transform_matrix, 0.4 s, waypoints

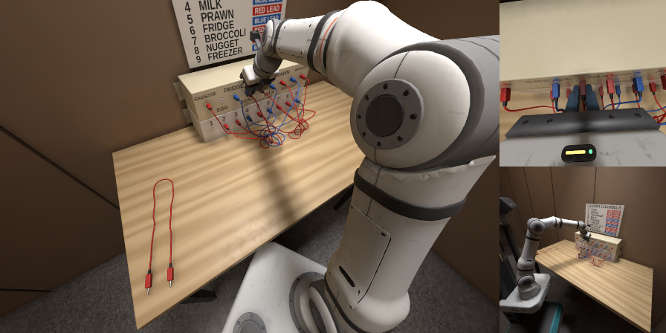R 530 441 180, 30 48 -82, 84 -54 -1, 11. Base. Head 26 52. Camera -8 183 491, 56 27 -78, 43 -90 0
matrix: 0.445 0.844 0.300 0.530 0.691 -0.537 0.484 0.441 0.569 -0.008 -0.822 0.180; gripper: 0.011
base: 0.000 0.000 0.000
head: 0.450 0.902

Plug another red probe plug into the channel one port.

matrix: 0.255 0.951 0.175 0.464 0.771 -0.309 0.557 0.392 0.583 -0.007 -0.812 0.203; gripper: 0.029
